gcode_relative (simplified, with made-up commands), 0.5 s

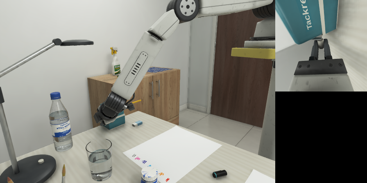R 683 -189 52, 22 -74 -63, -28 57 -77, 14. Camera 719 482 351, -26 -93 -27, -96 28 -4

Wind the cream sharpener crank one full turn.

G91 G1 X13.1 Y-27.0 Z-12.0 A0.0 B0.0 C0.0 S8.5
